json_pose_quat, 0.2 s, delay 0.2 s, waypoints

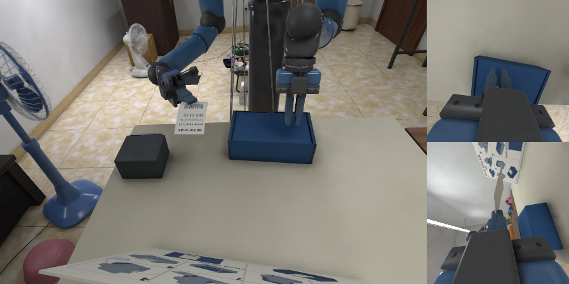R 498 -182 967, 71 71 -1, -1 0 -100, 0. L 517 91 939, 26 1 -97, 5 -100 1, 12. Base. Camera 1053 27 1323, -73 -21 -65, -20 98 -8
{"right": {"position": [0.498, -0.182, 0.967], "rotation": [0.651, -0.655, 0.273, -0.269], "gripper": 0.000}, "left": {"position": [0.517, 0.091, 0.939], "rotation": [0.000, -0.991, -0.024, -0.130], "gripper": 0.012}, "base": [0.000, 0.000, 0.000]}

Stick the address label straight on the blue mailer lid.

{"right": {"position": [0.457, -0.093, 0.954], "rotation": [0.656, -0.664, 0.256, -0.252]}, "left": {"position": [0.518, 0.090, 0.940], "rotation": [-0.005, -0.991, -0.019, -0.132]}}
